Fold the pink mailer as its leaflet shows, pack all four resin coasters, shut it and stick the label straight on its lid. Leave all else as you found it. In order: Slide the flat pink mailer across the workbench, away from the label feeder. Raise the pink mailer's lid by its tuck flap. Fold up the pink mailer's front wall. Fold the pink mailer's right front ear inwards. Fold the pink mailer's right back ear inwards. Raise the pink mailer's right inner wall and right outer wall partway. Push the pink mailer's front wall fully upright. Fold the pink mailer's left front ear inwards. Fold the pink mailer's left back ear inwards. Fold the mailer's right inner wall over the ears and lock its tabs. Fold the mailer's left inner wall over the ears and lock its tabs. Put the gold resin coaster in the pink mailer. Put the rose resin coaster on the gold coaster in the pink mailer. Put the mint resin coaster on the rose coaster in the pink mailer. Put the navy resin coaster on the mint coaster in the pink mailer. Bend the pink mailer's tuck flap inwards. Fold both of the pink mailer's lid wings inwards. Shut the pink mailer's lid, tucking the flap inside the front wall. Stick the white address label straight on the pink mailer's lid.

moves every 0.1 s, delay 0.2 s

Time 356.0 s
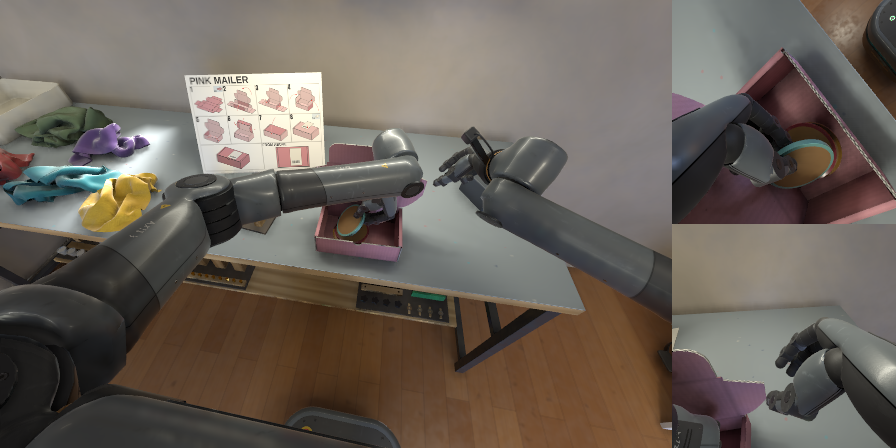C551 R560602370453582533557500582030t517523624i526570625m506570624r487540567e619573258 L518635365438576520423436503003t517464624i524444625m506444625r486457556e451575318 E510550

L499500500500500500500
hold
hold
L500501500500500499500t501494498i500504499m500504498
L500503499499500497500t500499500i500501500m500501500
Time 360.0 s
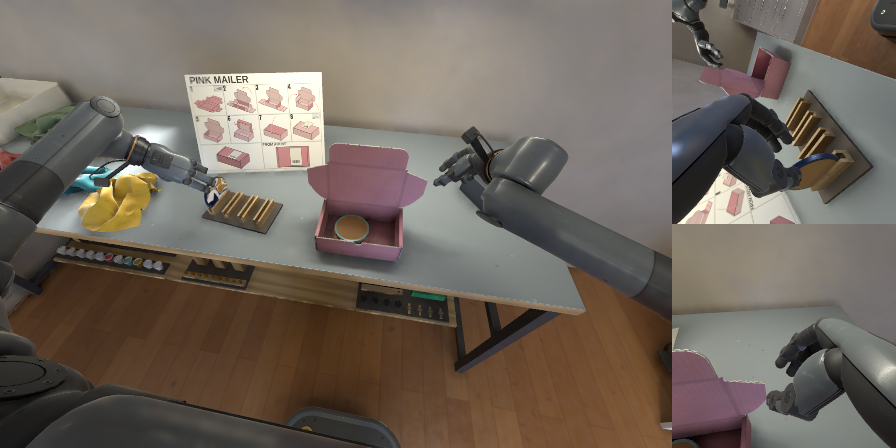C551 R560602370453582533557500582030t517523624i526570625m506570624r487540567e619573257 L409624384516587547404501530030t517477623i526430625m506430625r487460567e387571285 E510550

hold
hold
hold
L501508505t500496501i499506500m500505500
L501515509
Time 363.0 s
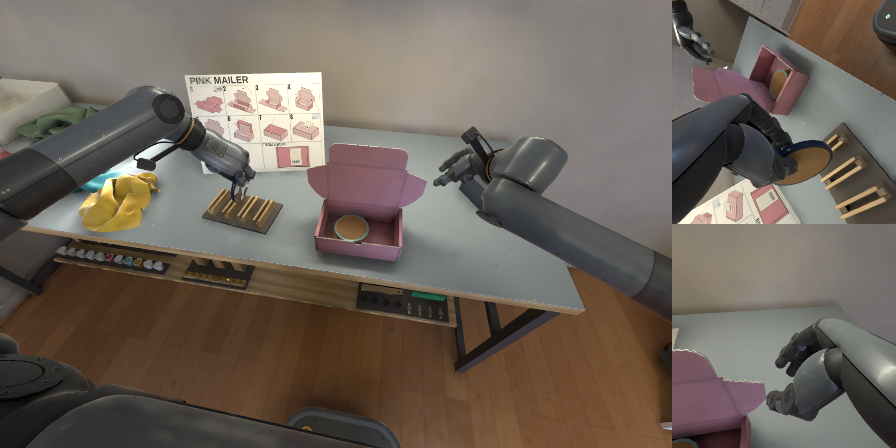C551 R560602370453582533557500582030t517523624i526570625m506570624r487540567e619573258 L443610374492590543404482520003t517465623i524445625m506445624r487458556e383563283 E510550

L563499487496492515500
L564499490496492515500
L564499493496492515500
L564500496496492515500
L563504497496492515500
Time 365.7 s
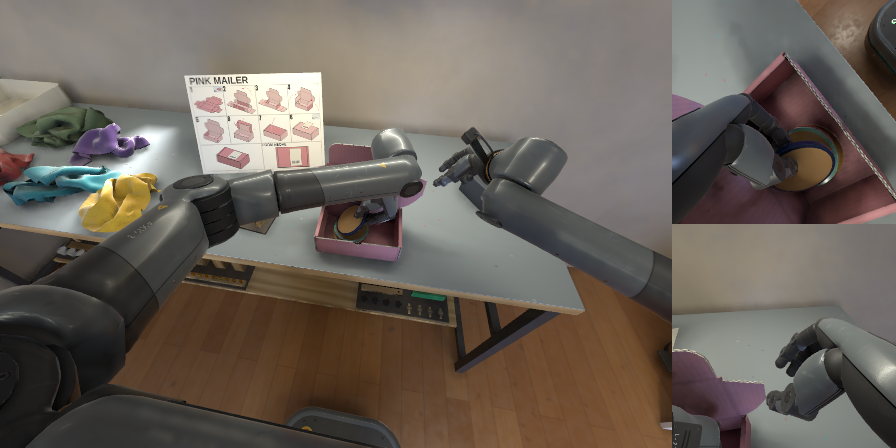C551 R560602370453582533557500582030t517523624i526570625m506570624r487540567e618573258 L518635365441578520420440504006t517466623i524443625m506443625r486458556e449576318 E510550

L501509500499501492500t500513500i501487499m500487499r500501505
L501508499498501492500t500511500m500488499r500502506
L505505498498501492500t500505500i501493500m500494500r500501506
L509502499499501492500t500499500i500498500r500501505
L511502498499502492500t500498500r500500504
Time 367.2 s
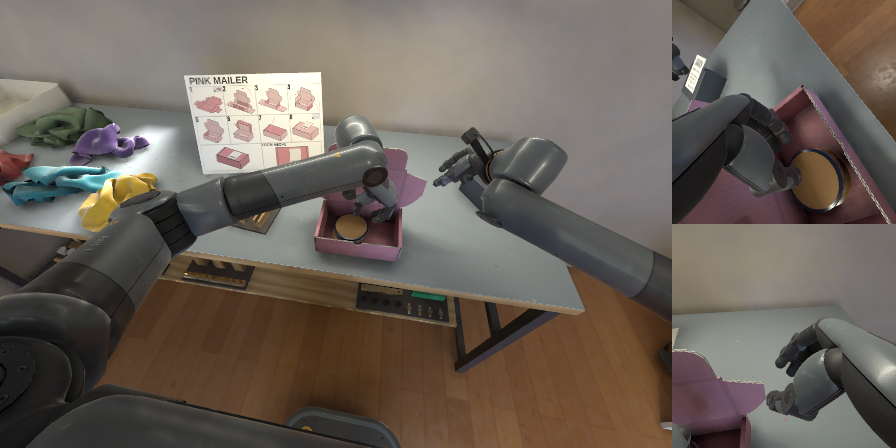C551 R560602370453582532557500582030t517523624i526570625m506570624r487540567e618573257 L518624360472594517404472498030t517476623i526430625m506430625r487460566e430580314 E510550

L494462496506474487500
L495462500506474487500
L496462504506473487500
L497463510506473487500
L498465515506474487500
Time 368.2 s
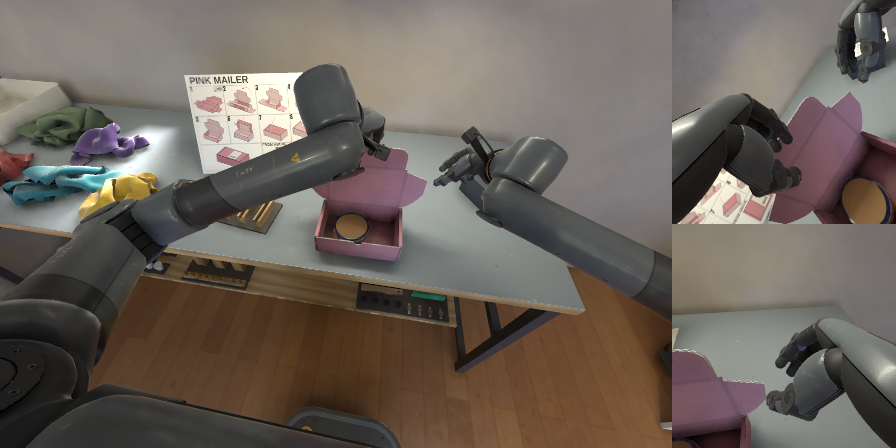C551 R560602370453582533557500582030t517523624i526570625m506570624r487540567e619573258 L513584367500597525451522416030t517476623i526430625m506430625r487460566e422581311 E510550

L503503521504485493500
L502504511502492497500
hold
hold
hold
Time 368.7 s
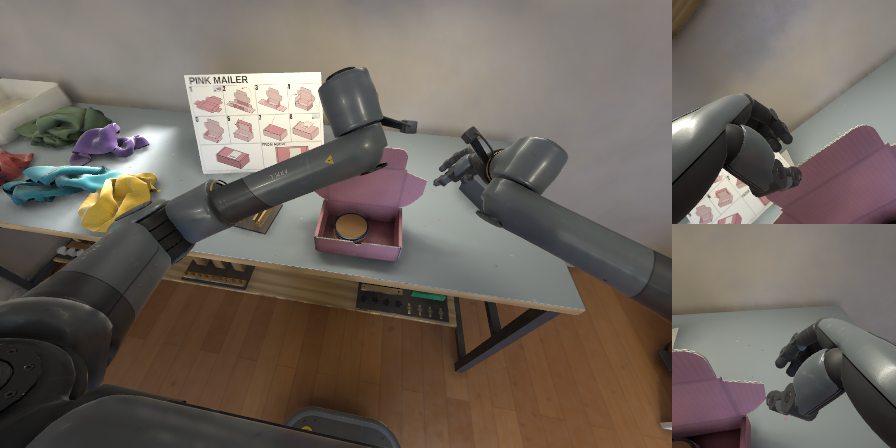C551 R560602370453582533557500582030t517523624i526570625m506570624r487540567e619573258 L514583380505594533485534407030t517476623i526430625m506430625r487460566e431583312 E510550

L499509501t500498500i500503500m500503500
L499518502t500496500i500505500m500505500
L499522502m500505500
L499520502t500496500i500505500m500505500
L499513501t500497500i500505500m500505500
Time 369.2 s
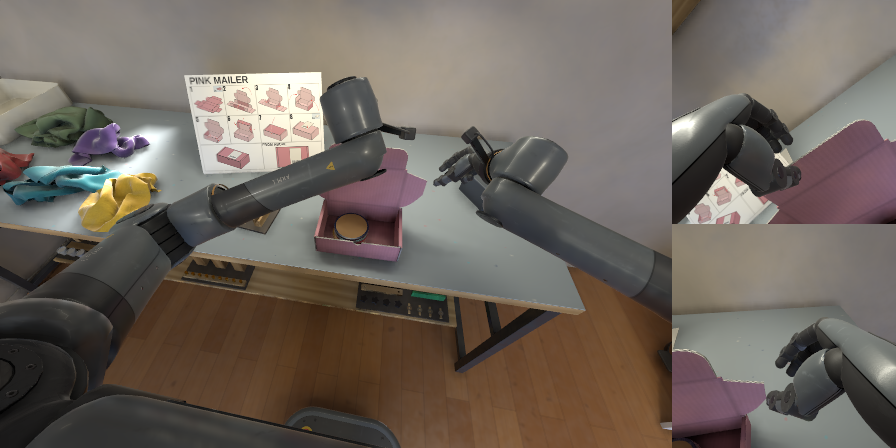C551 R560602370453582533557500582030t517523624i526570625m506570624r487540567e619573258 L514586381505594534485534407026t517475623i525432625m506432625r487460566e430585312 E510550

Lt500497500i500505500m500505500
Lt500497500i500505500m500506500
Lt500496500i500505500m500506500
Lt500496500i500505500m500506500
L500500499503500499500t500496500i499505500m500506500
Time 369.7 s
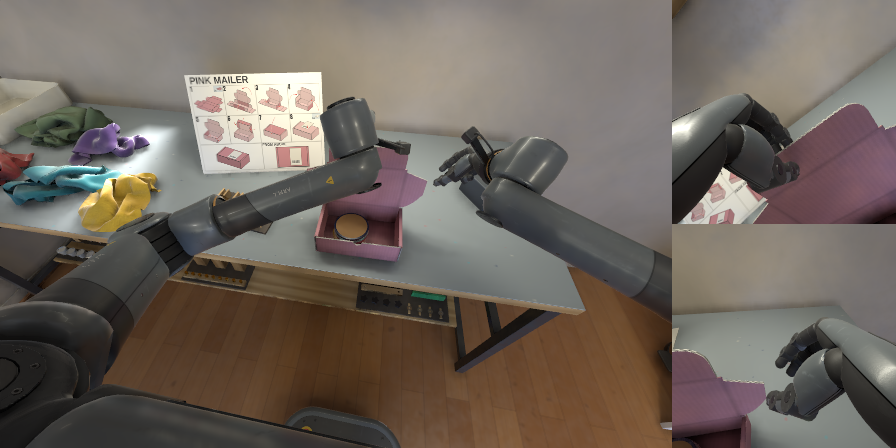C551 R560602370453582533557500582030t517523624i526570625m506570624r487540567e619573258 L514592381505594534485534407014t517470623i525439625m506440625r487460566e429587310 E510550

L498503492515500497500t500496500i499506500m500505499e485508490
L497506484527500496500t500496500
L497510481531501495500t499500500i500502499
L497514483530501495500t500496498i500503498m500504498
L498519487529500495500t501491497i500506497m500506497r500500497e486517479
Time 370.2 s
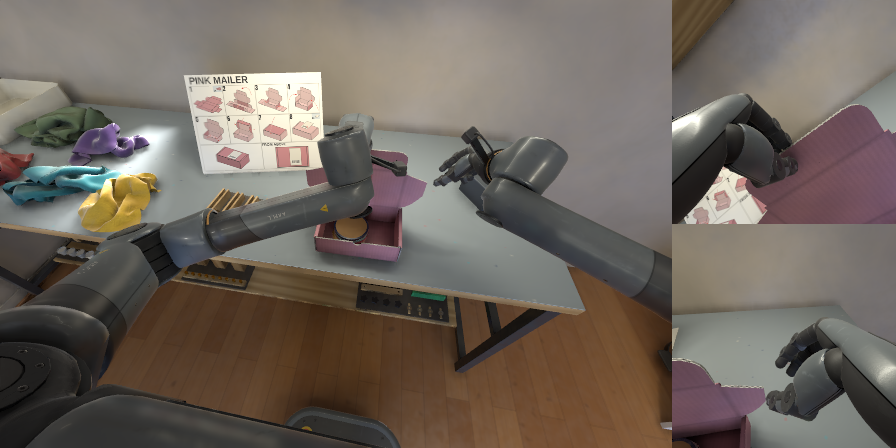C551 R560602370453582532557500582030t517523624i526570625m506570624r487540567e618573258 L513593378508585553487553416002t517465624i524446625m506447625r487460566e424591306 E510550

L499523491528500495500t502487496i499508497m500508496e491512484
L499528495524501496500t502490497i499509497r500500497
L500533500521501498500t501491497r500500497
L501533505517501498500t501494498m500510495r500500497
L501529507512501498500t501495499m500511495r500500497
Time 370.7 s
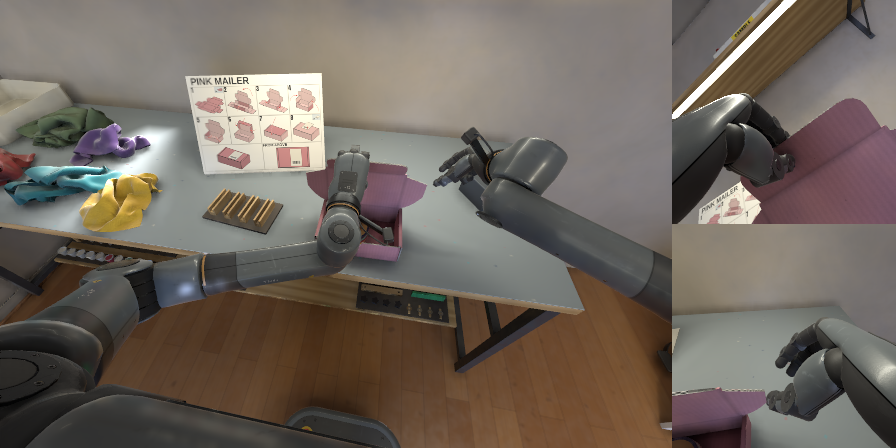C550 R560602371453582533557500582030t517523624i526570625m506570624r487540567e619574259 L512598373514545588494589455000t517459621i524444625m506445626r487460563e418599297 E510550

L500521506
L500511504t501493498m500510496r500499497
L500507503499500501500
hold
L500507502t501491497i499509497m500510495r500499499
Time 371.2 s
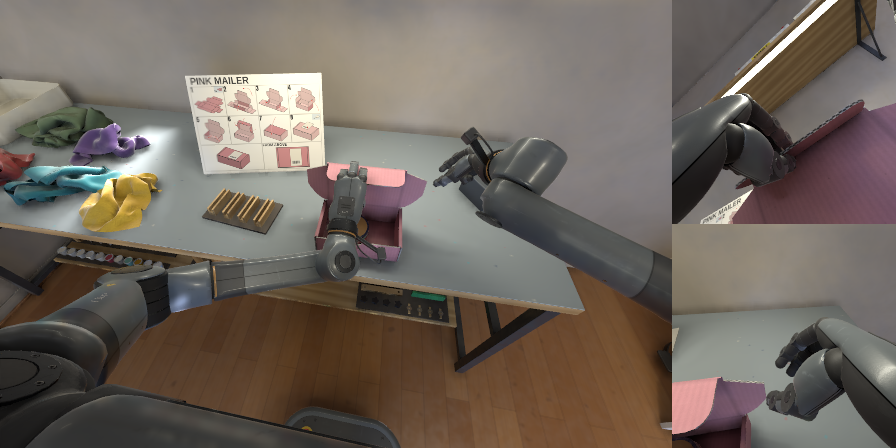C551 R560602370453582533557500582030t517523624i526570625m506570624r487540567e619574258 L513607374515526595496596474001t517461623i524444625m506444626r487460559e421601296 E510550

L500506501t501494498i499507498m500508497
L499500495t500498499i500502499m500503499
L498493489t500501500i500499500m500499500r500501501
L498490487t500501500
L498489485t500502500i500498500m500498500
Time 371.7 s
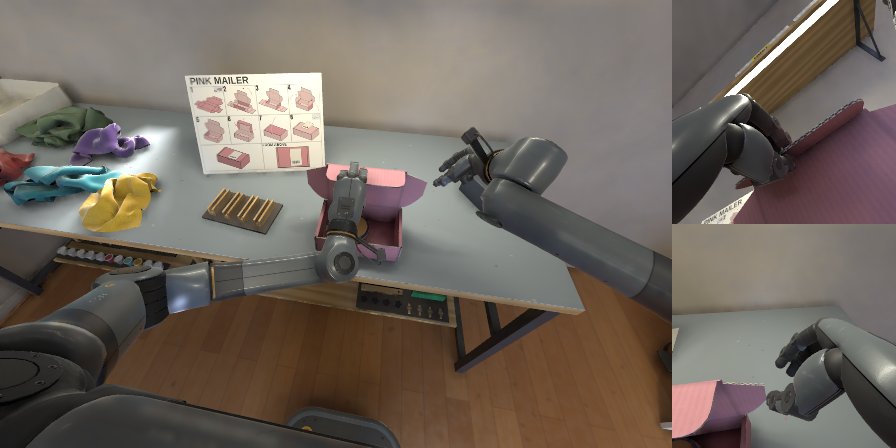C551 R560602370453582533557500582030t517523624i526570625m506570624r487540567e619573258 L512606372515527595496596474001t517461623i524444625m506444626r487458557e420601295 E510550

L497486477t500503500i500498500m500498500e491499495
L494485472t500507500i501493499m500493499r500500501e488499493
L488492480t500512501i501488499m500489499r500501504e485498492
L481501491498500499500t500512501m500489499r500501506e482495492
L471505496491500495500t500508501m500494499r500501506
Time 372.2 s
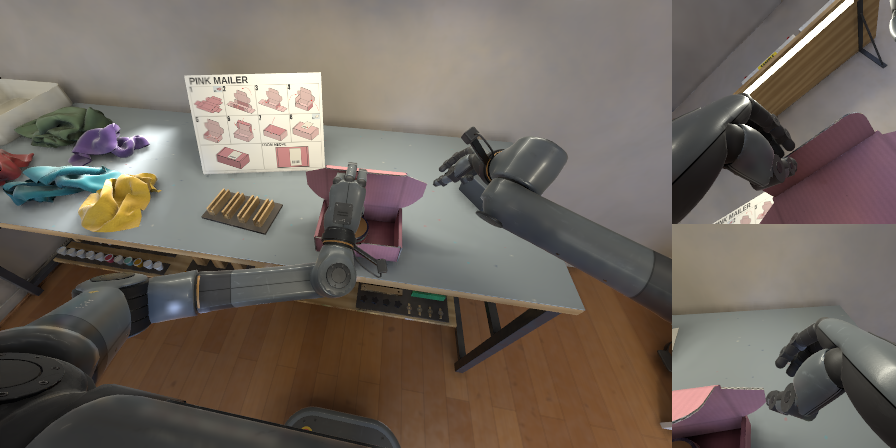C551 R560602370453582533557500582030t517523624i526570625m506570624r487540567e619573258 L510599361515528595496596473012t517466623i525438625m506438626r487459559e415601292 E510550

L462506497484500492500i500498500r500500504
L458506499479500490500
L457504502476500488500r500499501e464477479
L457503507475500487500e465470481
L458503512475499488500r500500501e467465483
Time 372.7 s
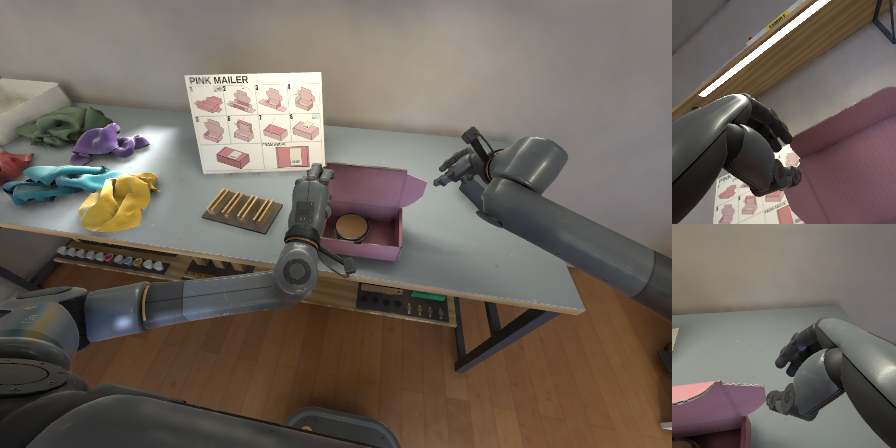C551 R560602370453582533557500582030t517523624i526570625m506570624r487540567e619573258 L492602359521549585507586449030t517477624i526429625m506430624r487460566e399596283 E510550

L458502515474499488500e470458485
L460501518474500488500e474452488
L468500526475500488500e484456498
L479499534475499488500e496467511
L497497539475499488500e507481525
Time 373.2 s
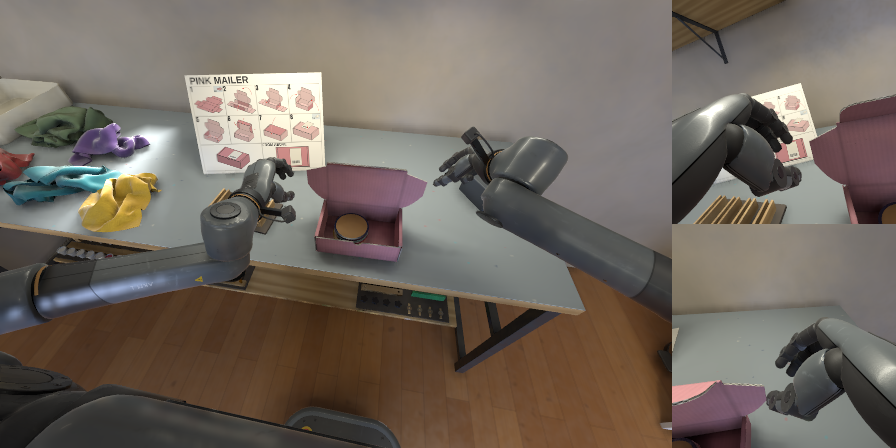C551 R560602370453582533557500582030t517523624i526570625m506570624r487540567e619573258 L471604365537576553522548415030t517477624i526429625m506430624r487460567e382575274 E510550

L512496539476499488500e516491535
L516496530480500490500
L513497520485500493500
L507499509492500497500
hold
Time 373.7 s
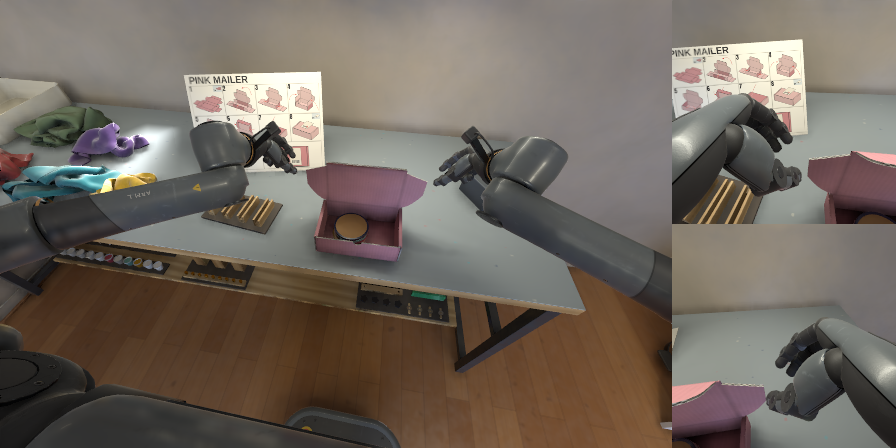C551 R560602370453582533557500582030t517523624i526570625m506570624r487540567e618573257 L473603382554582519528505404030t517477624i526429625m506430624r487460567e385564286 E510550

L499501500
hold
R499502501t500503500i500497500m500498500 L501502501t500496500i500503500m500503500
R496510507500496500500t500505500i500495500m500495500 L508510503500503500500t500494500i500505500m500505500
R492518513500493500500t500505500i500495500 L514518505500505500500i500505500
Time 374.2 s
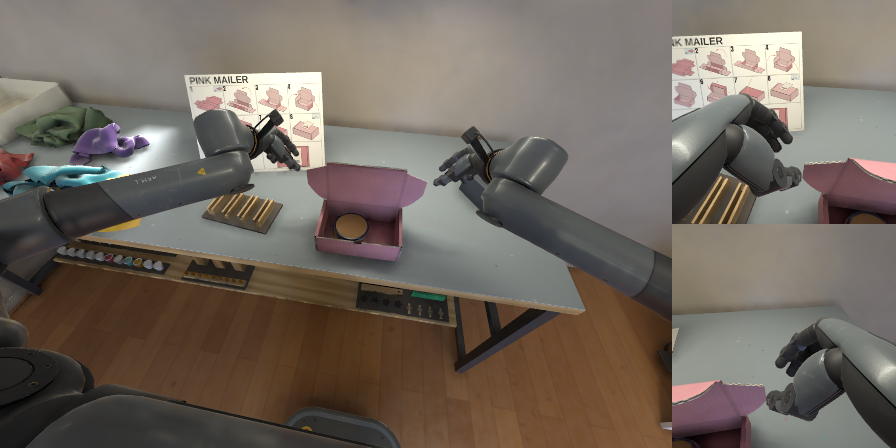C551 R560602370453582533557500582030t517524624i526570625m506570624r487540567e619573258 L474603384555582516528500404030t517477624i526430625m506430624r487460567e388564290 E510550

R487518511500495500500t500504500i499495500m500495500 L516518504500504500500t500495500i500505500m500505500
R485513505t500504500i500495500m500495500 L515513500t500495500i500505500m500505500
R485510501t500504500i499495500m500495500 L515510497t500495500i499505500m500505500
R486509501t500504500i499494500m500495500 L514509496t500495500i499506500m500505500
R491506501t500504500i499494500m500495500 L509505498t500495500i499506500m500505500
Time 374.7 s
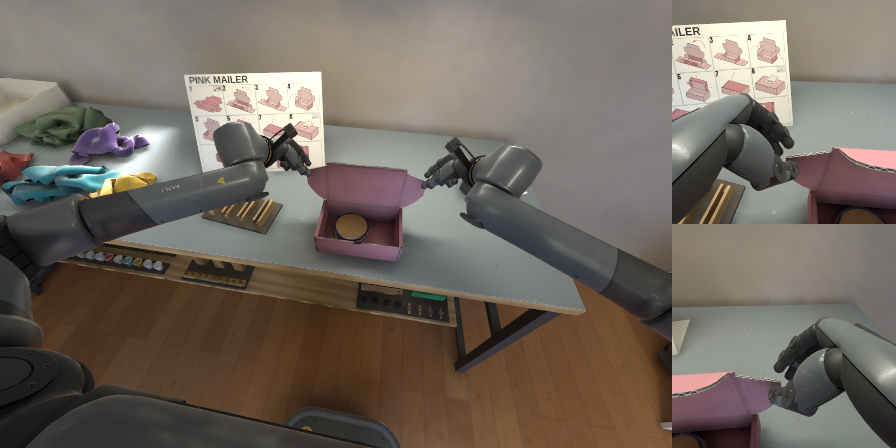C551 R554609374451582529551500586015t517530624i525562625m506562625r487540567e615577261 L481610385556582513522500403014t517468624i525437625m506438625r487460567e392570293 E510550

Rt500504500i499494500m500495500 Lt500495500i499506500m500499500
Rt500504500i499494500m500495500 L500500500t500495500i499506500
Rt500505500i500495500m500500499 Lt500498499i500501499m500502499
Rt500502499i500498499m500498499r500500499 Lt501495498i500502499m500506499r500500499
Rt500506498i500498498m500496498r500500498 Lt501492497i500503498m500508498r500500497
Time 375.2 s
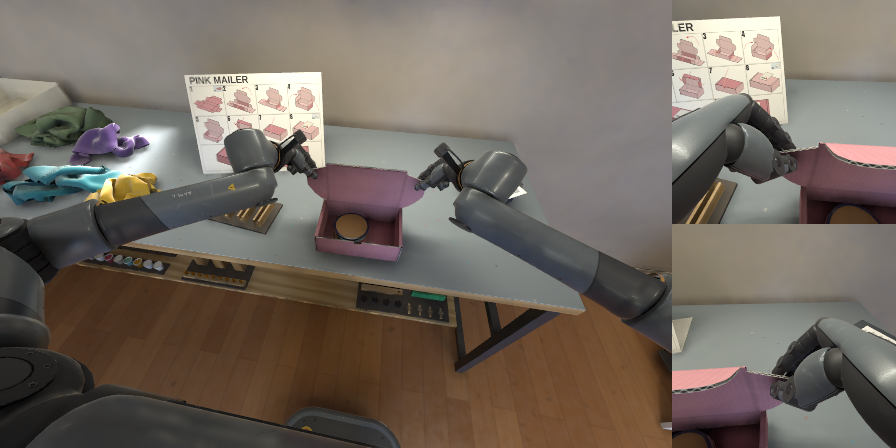C551 R551611375451582529551500586003t517535624i524554625m506557625r487540567e613580263 L484612385556582513523500403003t517462624i524446625m506439625r487460567e394573295 E510550

R500500499t501509496i500497497m500493497r500500497 L500500499t501490497
R499500496501501501500t501509497i500497498r500500497 L500500496500498499500t501490497i500503499r500500497
R498500492502509503500i500496499r500500497 L500501492501491496500r500500497
R497501489504517506500r500500497e495517492 L501502489503484493500i500503499r500500497
R495501488508522509500r500500497e491526489 L502503486505479489500m500506498r500500497
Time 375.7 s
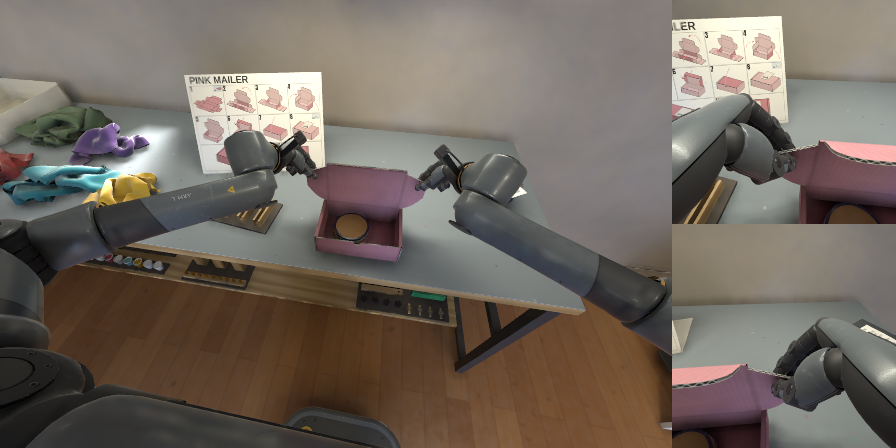C551 R551612374451581531553500585000t517537623i524552623m506556624r487540564e613581262 L484612383557581515525500403000t517461623i524447624m506442625r487460563e394573294 E510550

R492503488511524511500i500497499r500500497e484533488 L504504485507476486500e508534486
R489503488513525511500e478537490 L507504485509475486500r500499497e515538487
R487504489514525510500t503508498m500493497r500501497e472536495 L510504486510475486500e523541489
R485504491513525508500 L512504487510476488500e530539494
R486503494510522505500 L513503489509478491500i499506498m500507497r500499498e532533498
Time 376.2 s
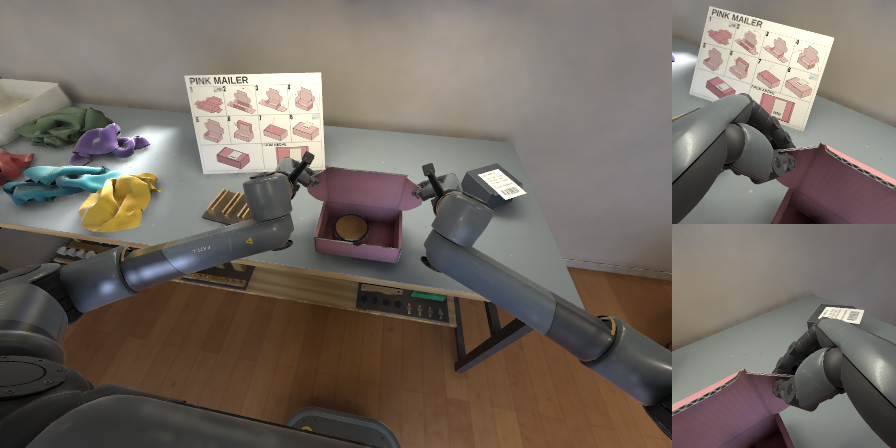C551 R548612369458564564584499555000t516538623i524552624m506557624r487540560e607595257 L485613378559565548563501422000t516459623i524446624m506442625r487459559e397588288 E510550

R490502497506514503500i500495498r500501499 L510502493505486495500
hold
R497501501 Lt502493498i499508497m500504498r500499500
Ri499494498m500496499r500501499
R498501501
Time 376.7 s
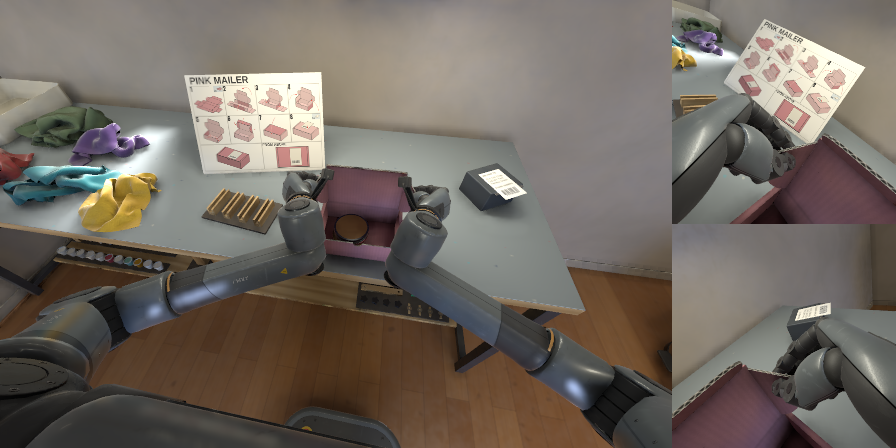C551 R545612367474553581595500531000t517538623i524553624m506554624r487542557e595606258 L488613375549553569581500442000t517459623i524444625m506444624r487458556e408602286 E510550

hold
Rt502505498i500495498m500497499 Lt501495498i500506498m500502499
R496501499500499500500t501502499i500498499m500499499 L503501498500502500500t500498499i500502499m500501499
R494502497500498500500t500499500i500501500m500501500 L504501496t500501500i500499500m500499500
R491501496500497500500t500499500i500501500 L506501494500503500500t500501500i500499500m500499500
R489501496t500498500i500501500m500502500 L508501492500503500500t500502500i500499500m500498500
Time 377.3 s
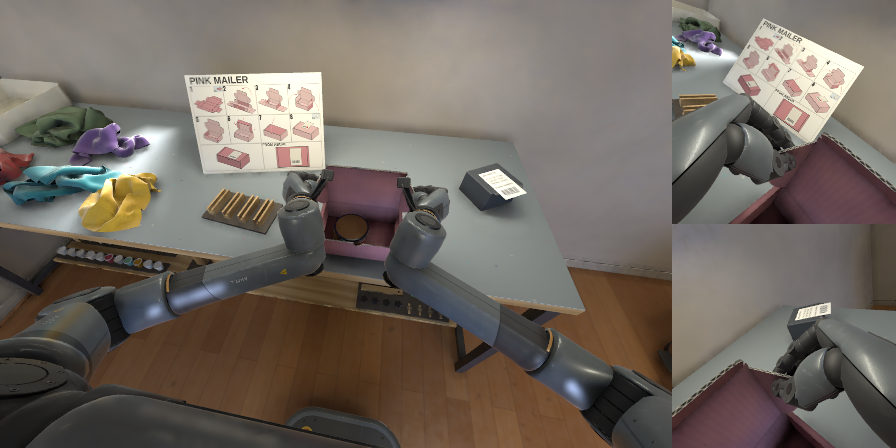C551 R544613366474553581595500531000t517538623i524554625m506555624r486543556e595606258 L488613374550553568581500441000t517460623i524444625m506444624r486457557e408602286 E510550

R488501497500497500500t500497500i500501499m500503500 L510501492500503500500t500503500i500499499m500498500
R489501498500497500500t500496500i500502499m500504500 L510501494500503500500t500506500i500497499m500496500r500501501
R492501499t500498500 L507501497m500496500r500501505
Ri500499499 L504500498500502500500t500504500m500498500r500501505
R498500500i500497499 Li500504498r500501505
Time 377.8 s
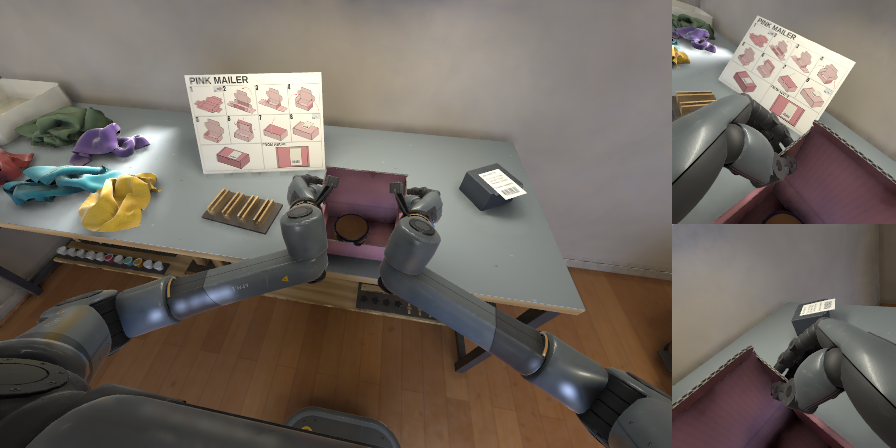C551 R539613364471552580594500535009t517534623i525561625m506559624r486543556e594607258 L492614371553553567578500438011t517465623i525436625m506439624r487458557e408602285 E510550

Ri500496499 Lr500501505
Ri500495498 Li499506498r500501505
L501500500t500501501i499506499
R499501499i500495498 L500501499i499507499
Ri500495499 L501501498500500500500
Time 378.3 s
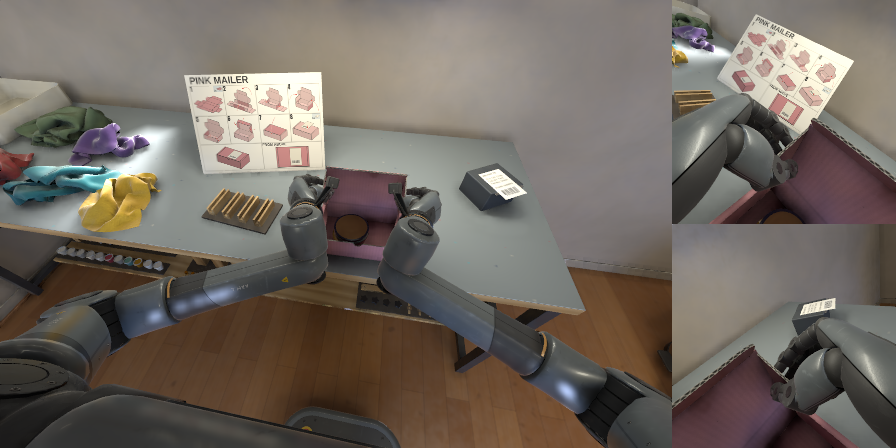C551 R539613364470552580594500535010t517534623i525561625m506560624r486543556e593607258 L492614371553553566578500437014t517467623i525435624m506438624r487460566e408602285 E510550

R498500499
L503500499i500505499
R498500500i500496499 Li500506499
Ri500496499
L502500499
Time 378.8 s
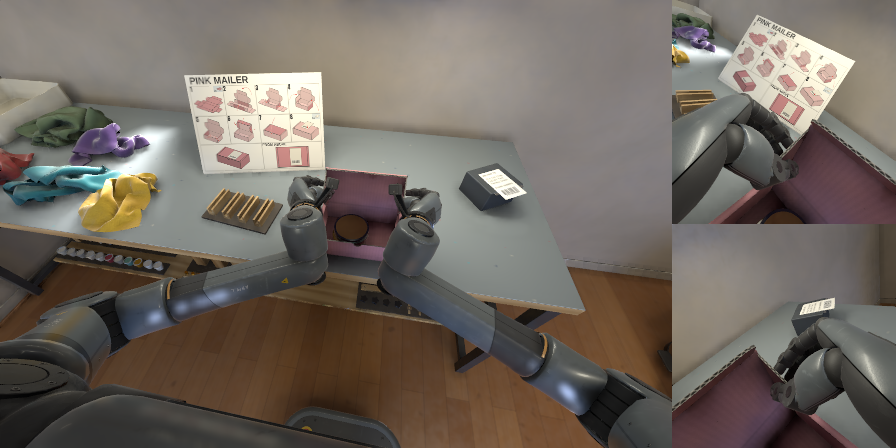C551 R539613364471552580594500535009t517534623i525559624m506560624r486543556e593607257 L492614371553553566578500438014t517468624i525438625m506438624r487460567e408603284 E510550

hold
hold
Ri500496500
Rt500500501i500499500m500498500r500497510 Lt500496499i500503499m500502500
Rt500502501i500501500m500496500 Lt500494500i500501500m500504501
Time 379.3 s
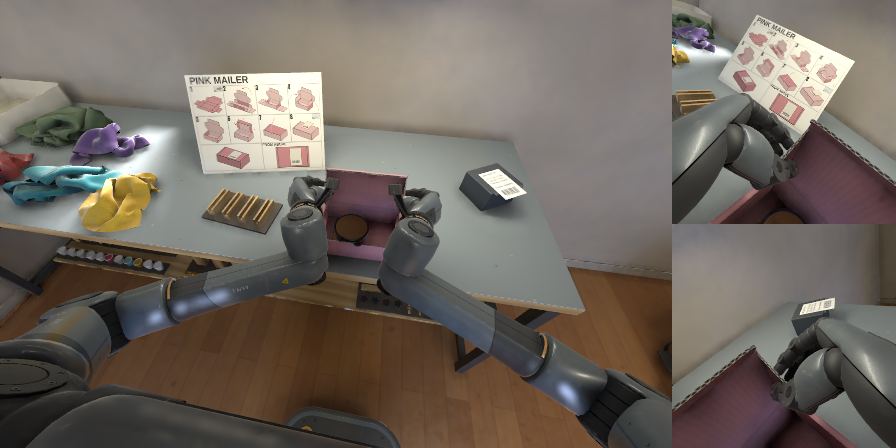C551 R539613364471552580594500535009t517534623i525559624m506560624r486543556e594607257 L492614370553553566578500438013t517468624i525439625m506438624r487460567e408603284 E510550

Rt500503501
Rt500505500m500496500r500500503 Lt500496500m500505500
R499501500499499500500t500505500m500496501 Lt500495500m500506500
Rt500506500m500500501 Lt500495499m500506499
Rt500503499i500497499m500499499 L502501500t500497499i500505499m500502499
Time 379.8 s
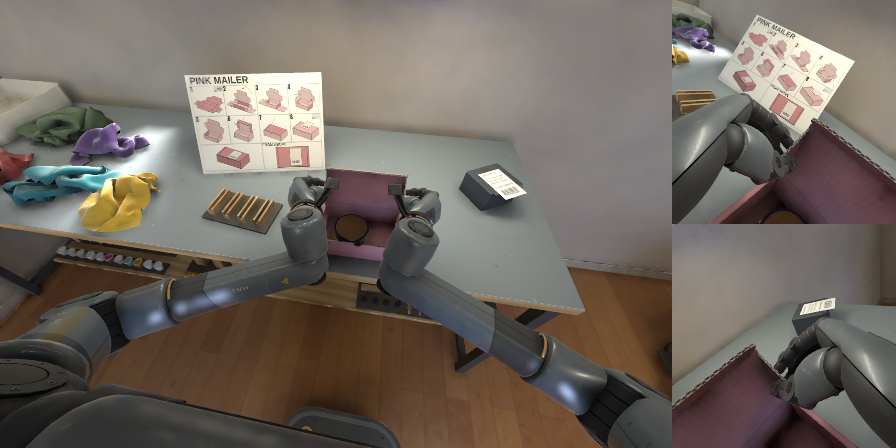C551 R539613364470553580594500535005t517537624i525561625m506556625r487540566e594607258 L492614370553553566578500438006t517462624i525437625m506443625r487460567e408603285 E510550

R499501501t501506497i500494498m500496497r500500498 Lt501493497i499507498m500504497r500500498
Rt501509496i499492498m500493496r500500497 Lt501490496i499508497m500506496r500500497
hold
Rr500500497 Lr500500497
Rr500500497 Lr500500497
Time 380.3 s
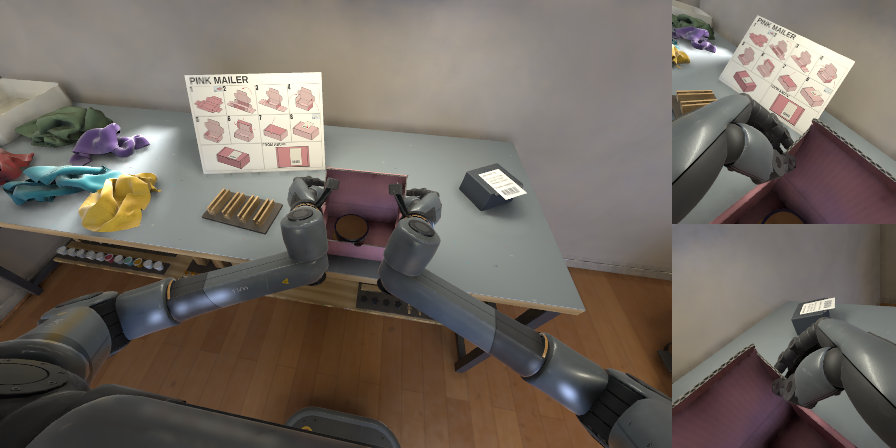C551 R539613364470553579594500535002t517540623i525561625m506557625r487540564e594607257 L492614370553553567578500438003t517460623i525438625m506443625r487460564e408603284 E510550

R498501501500499500500r500500497 Lm500507497r500500497
Rt501507498r500500497
L503501499t501493498r500500497
Rr500501497 L503502499
R498502500
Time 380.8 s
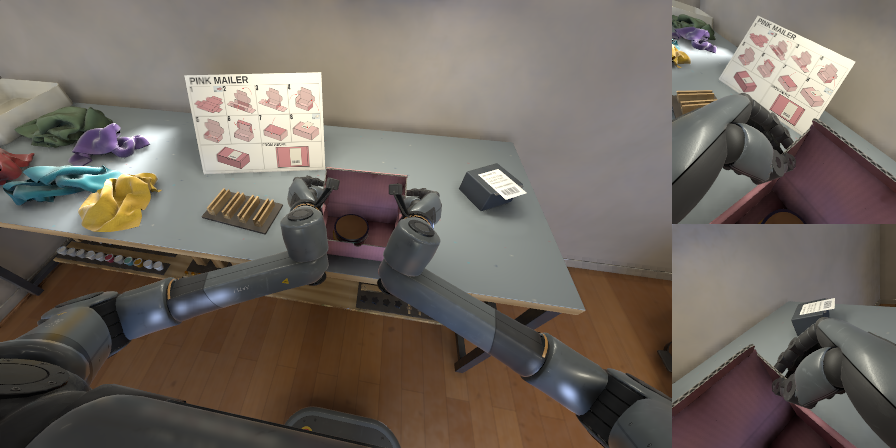C551 R539613364470553580594500535002t517540623i525560625m506556625r487540560e594607258 L492614371552553567578500438003t517460623i525438625m506443625r487460561e408603285 E510550

R497504496501499500500 L502505495r500499498
R496507492r500501499 L501508491501501499500
R496511488502499500500e504502491 L501512487502502499500
R496515485502499500500e505502488 L501515484502502499500r500499499e499512480
R496519484502497499500 L501519484502503500500e500516472
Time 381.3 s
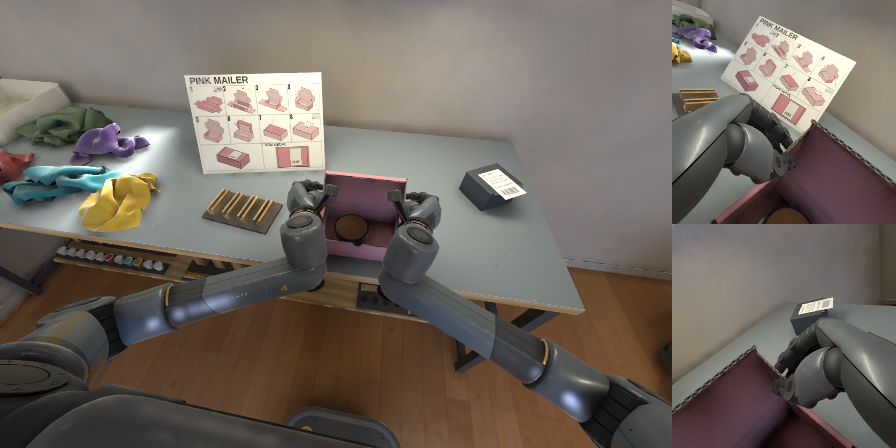C551 R539615361470552580594499535002t517539623i525560625m506556625r487542557e594608256 L491616368553551568579501438003t517460623i525439624m506443625r487459557e407603283 E510550

R497521485503496499500e503507479 L500521485502504500500e498513471
R498523487503495500500e499510474 L499523487502506500500e493506476
R498522489502494500500e499509475 L499522490502506499500e493504480
R498515494e500505484 L501515495501505499500e496502487
Re500502494 L502506499500503500500
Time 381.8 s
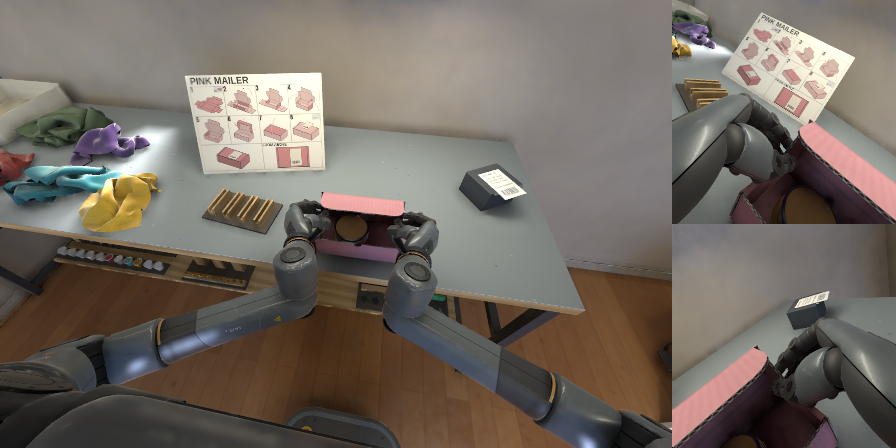C551 R538624354467547582592496539003t517539623i525560625m506556624r487542557e596611246 L490625361556548568575504434003t517461623i525439624m506443625r487458556e406609271 E510550

R499503501499498500500 L503502500t501490497i500505499r500499500
hold
hold
Rt500507498i500496499m500495498r500501499e497503497
Rt500502499i500499499m500498499r500501500
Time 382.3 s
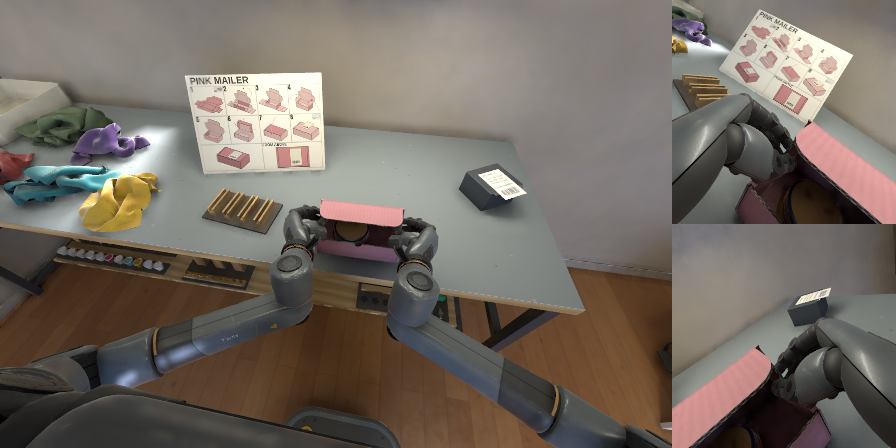C551 R538626352465546582591495541003t517539623i525560625m506556624r487542557e596612242 L489627359558547567574505433003t517461623i525439624m506443625r486457556e405610267 E510550

R500502500t500499500i500501500m500501500r500499500e495505494
Rt500499500i500501500m500502500r500499501e494505493
R501502500t500498500i500502500m500502500
R502501499t500497500i500502500m500503500
R501500494t500493500i500505500m500506500r500500501
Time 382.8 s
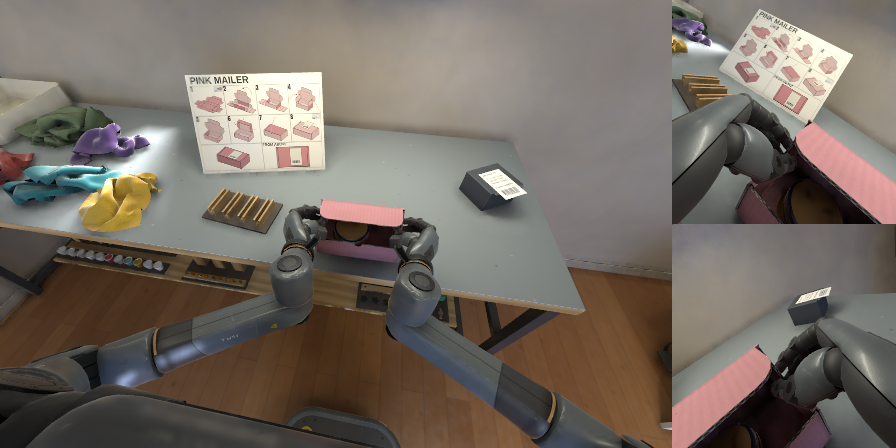C551 R538626352465547581591495542006t517537624i525562625m506558624r487542557e594614240 L489627359558547567574505433003t517461623i525439624m506443625r486457556e405610267 E510550

R499499487t500488500i501510499m500511500r500499505
R499498483t500484500i502516499m500515500r500499505
R501497483500499499500t500482500i502517499m500517500r500499506
R514496485496495496500t500484500i501513500m500515500r500500505
R528492488491491492500i500505500e535474488
